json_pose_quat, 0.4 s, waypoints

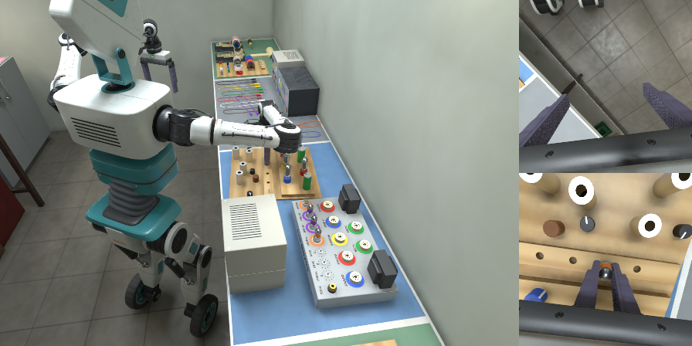R 424 -362 48, 0 0 -100, 92 40 0, 19. L 479 177 283, 0 0 -100, 0 100 0, 128. Base. Camera -626 -763 916, 71 29 -64, 38 -93 -1
{"right": {"position": [0.424, -0.362, 0.048], "rotation": [0.000, 0.547, 0.837, 0.001], "gripper": 0.019}, "left": {"position": [0.479, 0.177, 0.283], "rotation": [0.000, 0.000, 1.000, 0.000], "gripper": 0.128}, "base": [0.000, 0.000, 0.000]}

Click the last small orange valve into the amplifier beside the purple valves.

{"right": {"position": [0.413, -0.375, 0.107], "rotation": [0.002, 0.546, 0.838, 0.002], "gripper": 0.000}}
